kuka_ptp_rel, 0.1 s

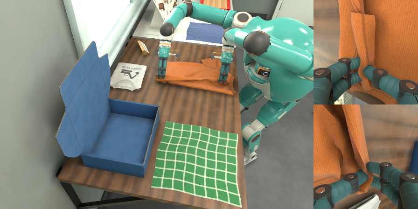R joints 104 81 -64 100 101 -57 -15, 619 -190 56, 34 46 -82, 43 70 57, 0, tips 0 -5 141, 12 9 145, -12 9 145. L joints 149 16 -92 111 -76 94 -8, 332 -46 31, 31 39 -87, -54 -68 -49, 0, tips 0 5 141, 12 -10 145, -12 -9 145. Torso joints 315. Base. Camera 1075 646 825, -32 -62 -72, -89 45 1

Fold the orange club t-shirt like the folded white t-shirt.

R: PTP_REL {A1 -1.88, A2 1.36, A3 0.58, A4 0.99, A5 0.76, A6 2.97, A7 -0.07}
L: PTP_REL {A1 0.41, A2 -0.49, A3 -0.20, A4 -0.09, A5 0.13, A6 0.48, A7 0.34}
L: GRIP(0.3)
